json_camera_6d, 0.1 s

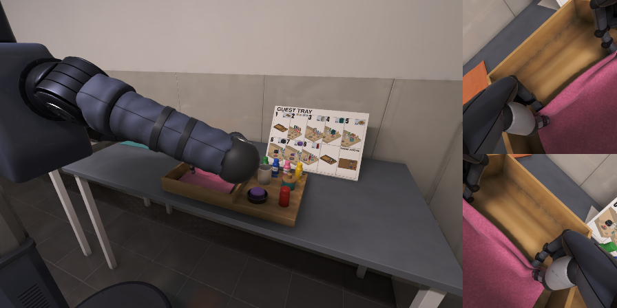R 0 100 927, -10 92 38, 21 -35 91, 0, tips 13 39 124, 21 53 125, 6 45 62, -10 43 56, -22 42 51. L -164 71 993, 5 95 31, -59 28 -76, 0, tips 15 -36 125, 18 -52 126, 7 -45 63, -10 -43 56, -22 -42 51. Base. Camera 534, -2 -90 -43
{"right": {"position": [0.000, 0.100, 0.927], "rotation": [-0.972, -0.175, 0.158, 0.212, -0.353, 0.911], "gripper": 0.000, "thumb": [0.013, 0.039, 0.124], "index": [0.021, 0.053, 0.125], "middle": [0.006, 0.045, 0.062], "ring": [-0.010, 0.043, 0.056], "little": [-0.022, 0.042, 0.051]}, "left": {"position": [-0.164, 0.071, 0.993], "rotation": [0.804, 0.144, -0.576, -0.592, 0.280, -0.756], "gripper": 0.000, "thumb": [0.015, -0.036, 0.125], "index": [0.018, -0.052, 0.126], "middle": [0.007, -0.045, 0.063], "ring": [-0.010, -0.043, 0.056], "little": [-0.022, -0.042, 0.051]}, "base": [0.000, 0.000, 0.000]}

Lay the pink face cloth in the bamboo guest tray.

{"right": {"position": [0.001, 0.100, 0.928], "rotation": [-0.972, -0.175, 0.158, 0.212, -0.353, 0.911], "gripper": 0.000, "thumb": [0.016, 0.051, 0.120], "index": [0.019, 0.041, 0.120], "middle": [0.006, 0.045, 0.063], "ring": [-0.011, 0.043, 0.057], "little": [-0.021, 0.041, 0.051]}, "left": {"position": [-0.163, 0.071, 0.995], "rotation": [0.805, 0.145, -0.576, -0.592, 0.280, -0.756], "gripper": 0.000, "thumb": [0.016, -0.053, 0.119], "index": [0.020, -0.036, 0.119], "middle": [0.007, -0.044, 0.063], "ring": [-0.010, -0.043, 0.057], "little": [-0.021, -0.042, 0.051]}, "base": [0.000, 0.000, 0.000]}
